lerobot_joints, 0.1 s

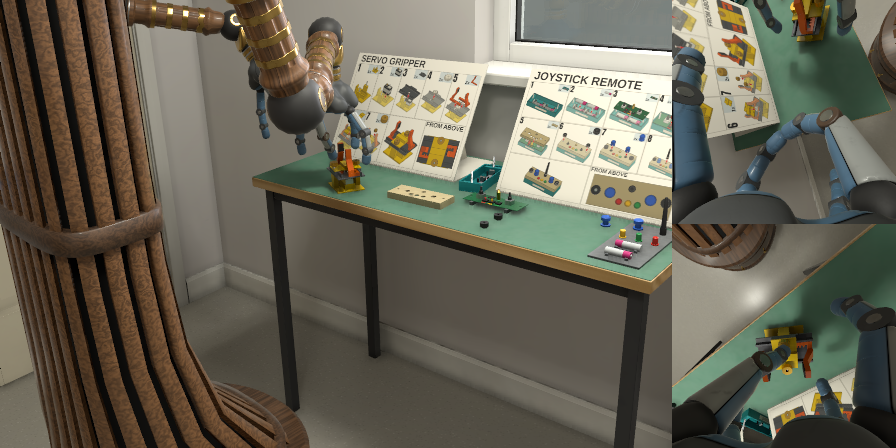R joints 3 17 -43 93 12 -104 29, 559 45 92, 1 0 -100, 98 21 1, 75, tips 0 0 178, 95 0 179, 0 95 179, -94 0 179. L joints 76 59 -108 95 86 -49 39, 657 286 148, 26 -56 -79, -91 -42 0, 0, tips 0 8 162, 131 0 169, 0 -8 162, -131 0 169. Torso joints 490. Base. Camera -637 -1315 629, 61 70 -37, 74 -67 -6
{"right_j1.pos": 3.1, "right_j2.pos": 16.9, "right_j3.pos": -42.5, "right_j4.pos": 92.7, "right_j5.pos": 11.6, "right_j6.pos": -104.4, "right_j7.pos": 28.8, "right_grip.pos": 38, "right_thumb_x.pos": 0.0, "right_thumb_y.pos": 0.3, "right_thumb_z.pos": 178.5, "right_index_x.pos": 94.8, "right_index_y.pos": 0.5, "right_index_z.pos": 179.4, "right_middle_x.pos": -0.1, "right_middle_y.pos": 94.6, "right_middle_z.pos": 178.7, "right_ring_x.pos": -94.4, "right_ring_y.pos": -0.4, "right_ring_z.pos": 178.5, "left_j1.pos": 75.7, "left_j2.pos": 59.1, "left_j3.pos": -108.1, "left_j4.pos": 94.8, "left_j5.pos": 86.1, "left_j6.pos": -48.9, "left_j7.pos": 39.1, "left_grip.pos": 0, "left_thumb_x.pos": 0.0, "left_thumb_y.pos": 8.2, "left_thumb_z.pos": 162.0, "left_index_x.pos": 131.2, "left_index_y.pos": -0.1, "left_index_z.pos": 168.6, "left_middle_x.pos": -0.2, "left_middle_y.pos": -8.4, "left_middle_z.pos": 162.2, "left_ring_x.pos": -130.9, "left_ring_y.pos": 0.0, "left_ring_z.pos": 168.7, "t1.pos": 490.0, "forward.pos": 0.0, "left.pos": 0.0, "turn_left.pos": 0.0}

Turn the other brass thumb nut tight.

{"right_j1.pos": 6.6, "right_j2.pos": 18.0, "right_j3.pos": -47.5, "right_j4.pos": 92.5, "right_j5.pos": 13.4, "right_j6.pos": -104.1, "right_j7.pos": 6.5, "right_grip.pos": 38, "right_thumb_x.pos": 0.0, "right_thumb_y.pos": 0.0, "right_thumb_z.pos": 178.6, "right_index_x.pos": 94.8, "right_index_y.pos": 0.5, "right_index_z.pos": 179.4, "right_middle_x.pos": -0.1, "right_middle_y.pos": 93.8, "right_middle_z.pos": 179.3, "right_ring_x.pos": -94.7, "right_ring_y.pos": -0.4, "right_ring_z.pos": 178.5, "left_j1.pos": 75.6, "left_j2.pos": 59.1, "left_j3.pos": -108.1, "left_j4.pos": 94.7, "left_j5.pos": 86.0, "left_j6.pos": -48.8, "left_j7.pos": 39.0, "left_grip.pos": 0, "left_thumb_x.pos": 0.0, "left_thumb_y.pos": 6.6, "left_thumb_z.pos": 161.1, "left_index_x.pos": 131.3, "left_index_y.pos": -0.1, "left_index_z.pos": 168.5, "left_middle_x.pos": -0.2, "left_middle_y.pos": -5.6, "left_middle_z.pos": 160.5, "left_ring_x.pos": -130.8, "left_ring_y.pos": 0.0, "left_ring_z.pos": 168.7, "t1.pos": 490.7, "forward.pos": 0.0, "left.pos": 0.0, "turn_left.pos": 0.0}
